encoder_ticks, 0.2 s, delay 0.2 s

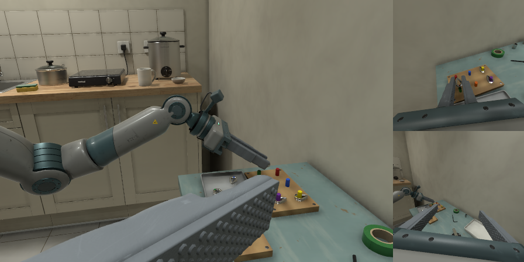R joints 31 22 -8 133 -130 74 7, 628 -113 1098, 72 66 -22, 66 -75 -6, 128. L joints 29 31 -1 86 -137 59 -14, 810 435 863, 82 -18 -54, -21 -98 0, 20. Torso joints 680. Camera 543 -151 1172, 15 93 -34, 99 -17 -2
2398,2303,1952,3565,568,2890,2123,128,2381,2398,2033,3026,490,2723,1891,20,680

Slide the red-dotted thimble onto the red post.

2398,2303,1952,3566,567,2891,2123,128,2452,2378,2002,2911,496,2686,1846,0,680
